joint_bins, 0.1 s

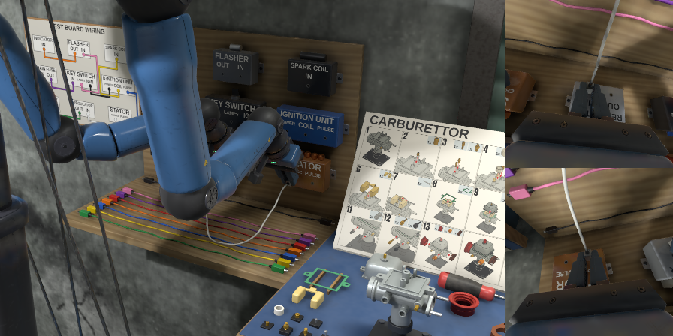R joints -3 7 97 -2 -65 3, 617 -198 115, 63 0 -78, 0 100 0, 12. L joints -33 19 80 -22 -67 36, 614 -44 115, 64 0 -77, 0 100 0, 12. Torso joints 737. Base. Camera -675 -776 677, 83 44 -36, 47 -88 2

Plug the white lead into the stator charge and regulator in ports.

128 130 125 128 129 128 1 129 130 125 128 130 128 0 128 128 128 128
